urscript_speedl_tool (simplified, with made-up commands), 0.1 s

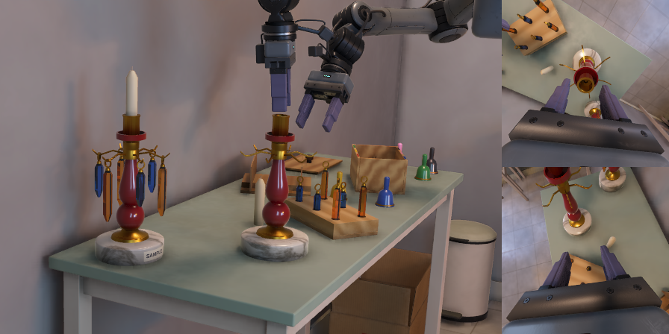R 152 281 1751, -34 78 -53, -84 0 54, 56. L 69 214 1561, 7 100 3, -16 4 -99, 56. Base. Camera 518, 1 22 98, 100 -4 0

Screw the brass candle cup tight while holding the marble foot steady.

right: speedl(in_tool([0.000, 0.000, 0.000, 0.00, 0.00, 0.00]), a=5)
right: rq_move(103)
left: speedl(in_tool([-0.003, -0.004, 0.006, -0.12, -0.18, 0.15]), a=5)
left: rq_move(104)
set_base([0.000, 0.000, 0.00])
